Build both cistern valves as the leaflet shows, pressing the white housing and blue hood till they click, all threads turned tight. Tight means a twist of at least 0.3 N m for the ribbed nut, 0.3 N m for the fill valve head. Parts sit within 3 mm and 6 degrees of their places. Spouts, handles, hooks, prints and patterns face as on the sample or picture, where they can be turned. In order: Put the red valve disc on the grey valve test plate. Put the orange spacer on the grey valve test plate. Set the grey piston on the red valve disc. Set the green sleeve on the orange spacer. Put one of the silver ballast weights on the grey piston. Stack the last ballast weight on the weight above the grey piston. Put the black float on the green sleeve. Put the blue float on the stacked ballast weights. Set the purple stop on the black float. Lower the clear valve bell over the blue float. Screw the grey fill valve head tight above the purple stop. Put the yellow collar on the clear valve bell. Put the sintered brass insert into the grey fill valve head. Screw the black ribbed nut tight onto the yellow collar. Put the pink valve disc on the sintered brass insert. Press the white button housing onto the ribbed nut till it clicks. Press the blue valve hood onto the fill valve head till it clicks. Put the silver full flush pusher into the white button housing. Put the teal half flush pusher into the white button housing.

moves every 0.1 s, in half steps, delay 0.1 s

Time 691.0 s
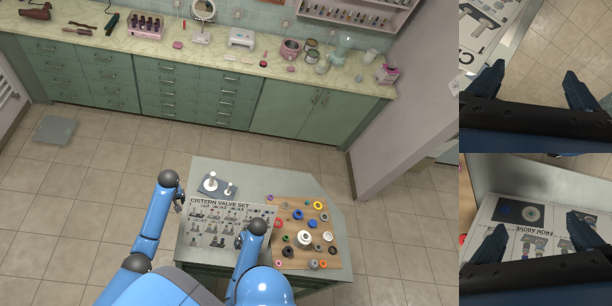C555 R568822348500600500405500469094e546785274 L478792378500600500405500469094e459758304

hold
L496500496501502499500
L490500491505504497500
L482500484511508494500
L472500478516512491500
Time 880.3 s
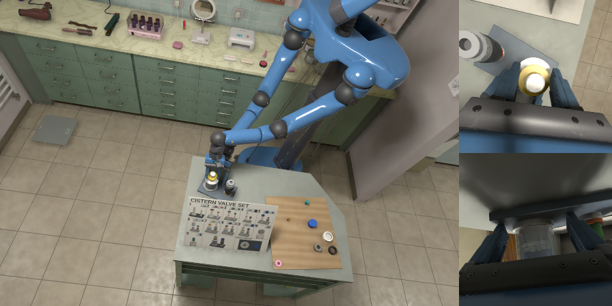C555 R530846439473569433593500462094e588787543 L525820429499591460400500503060e602768476

hold
hold
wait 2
L497490497
L497474497
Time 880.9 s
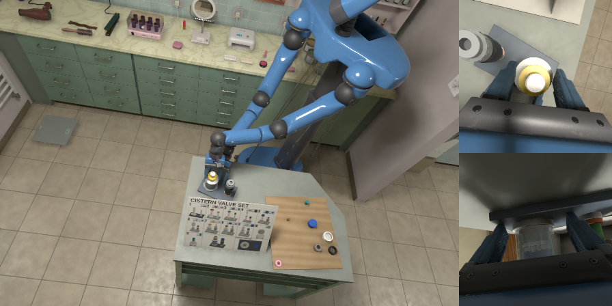C555 R530846439473569433593500462094e588787543 L525819429499591460400500503060e602768476

L501448496
L511432491499498499463
L540440479497496497500
L573464469496494499500
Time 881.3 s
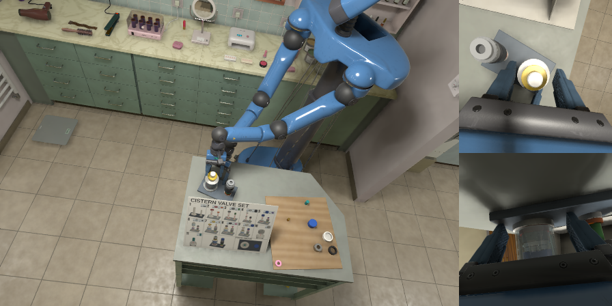C555 R529846439473569433593500462094e587787543 L529806427500591458400501502053e603770475

L591490461496494499500
L598508456494494498500
L597520458494492498500
L595528459494492498500
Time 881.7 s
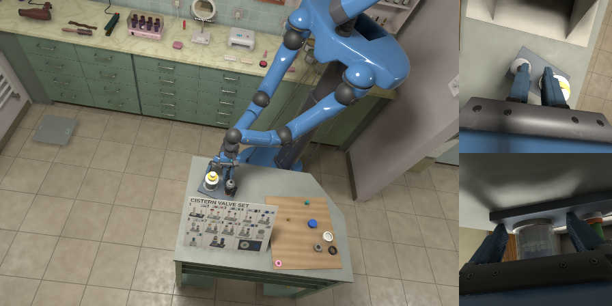C555 R530846439473569433593500462094e587787543 L550806419502589455400501497023e617784474

L594530458494492498500
L595530459494492498500
L594528461494494498500
L593528459491494498500
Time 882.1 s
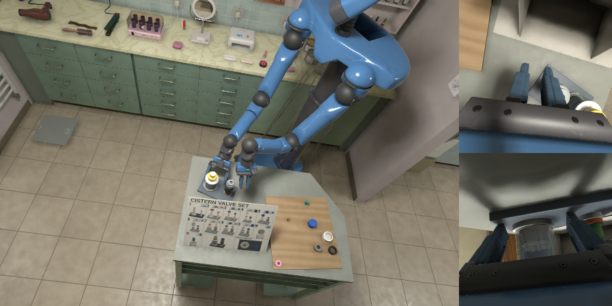C555 R530846439473569433593500462094e587787543 L569811412505587452400501492023e632794475

L594530458491492498500
L594530461494492498500
L593528459494494498500
L593528459493494499500
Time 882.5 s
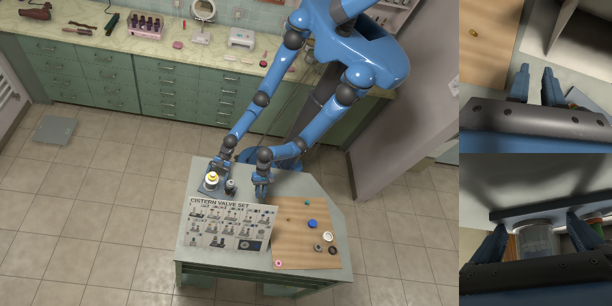C555 R530846439473569433593500462094e587787543 L593818402509584447401502487023e646800478

L594528461493492499500
L593528462493492499500
L591530461493494499500
L591534461493494499500
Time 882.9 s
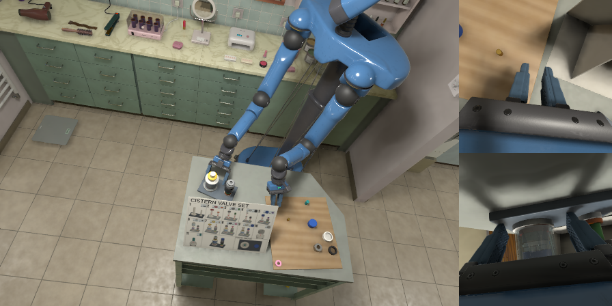C555 R530846439473569433593500462094e587787543 L612823395511582443402501482023e658804482

L582540466494494500500
L569544470496494499500
L547542477
L525534487497498500500
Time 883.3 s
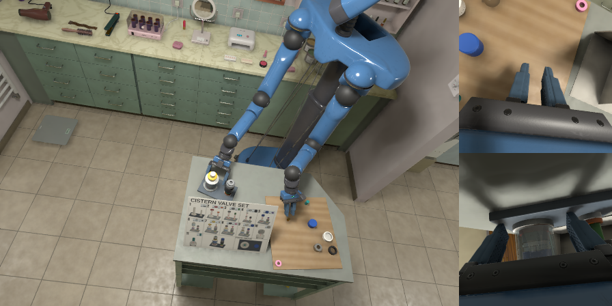C555 R530846439473569433593500462094e587787543 L630833387514579441403500478023e665806486

L508524494
L500514497499500499500
hold
hold
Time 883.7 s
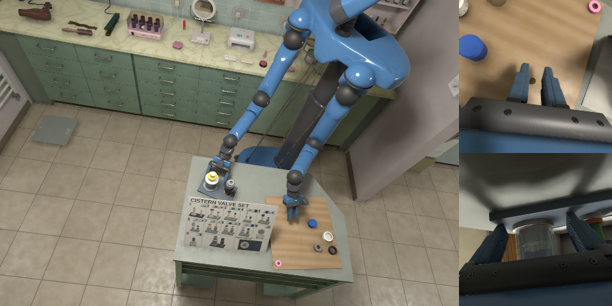C555 R530846439473569433593500462094e588787543 L632836387514579440403500477023e666806488

hold
L499510499
L499522499
L497534497
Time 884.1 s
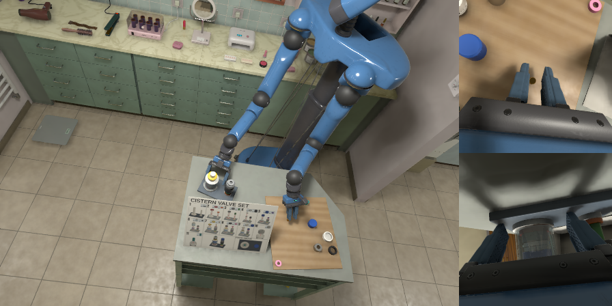C555 R530846439473569433593500462094e588787543 L632838387514579440403500477023e666806488

L497540497503500500500
L497534500
L497524497500500500500
hold
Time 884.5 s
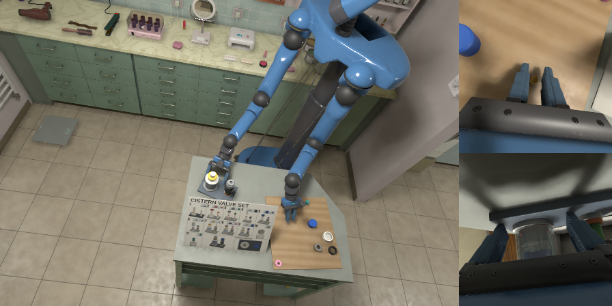C555 R530846439473569433593500462094e588787543 L632845387514579440403500477023e666806488

hold
L497502500
L497502500500500500477
hold
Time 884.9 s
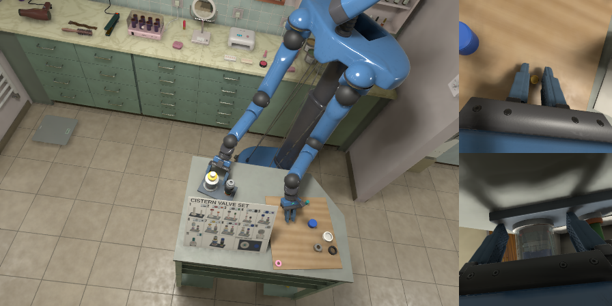C555 R530846439473569433593500462094e588787543 L632845387514579440403500477023e667806489

hold
hold
hold
hold
L497494497
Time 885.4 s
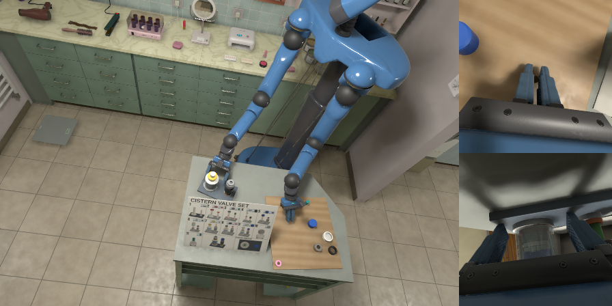C555 R530846439473569433593500462094e588787543 L632845387514579440403500477012e667806489

L497482497
L482466502
L460448512
L436442524501498499500
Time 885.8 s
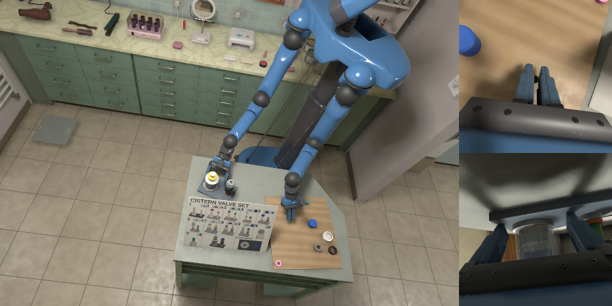C555 R530846439473569433593500462094e588787543 L628837388514579440403500477012e665806487

L420448530501496499500
L407454532
L403458534500498500500
L403460534500498500500
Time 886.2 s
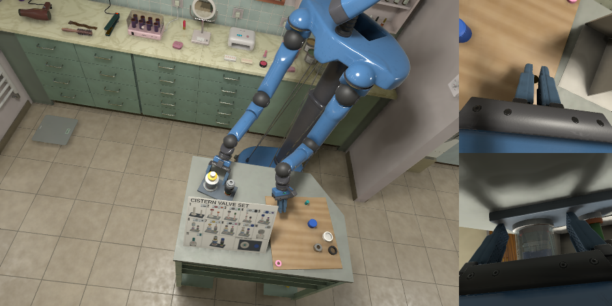C555 R530846439473569433593500462094e588787543 L611827395515579440403500475012e656804482

L404462535501496501500
L404462535
L404460535500498500500
L404460535501498499500
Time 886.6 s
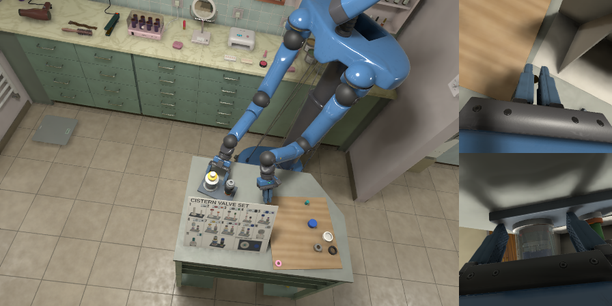C555 R530846439473569433593500462094e588787543 L588817404517579441404500473012e641799479

L403462534501498499500
L403462534500496500500
L404462535
L406468534501498501500
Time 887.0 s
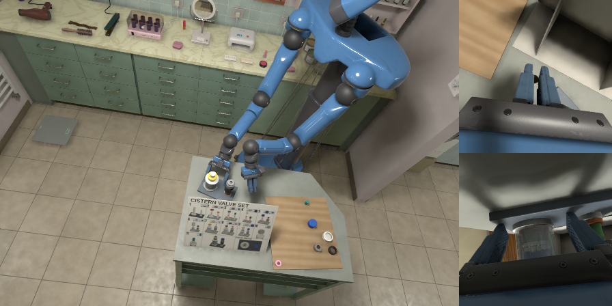C555 R530846439473569433593500462094e588787543 L570809412518579441404500471012e624790477

L408478534
L422492527500498500500
L446508519
L468518509
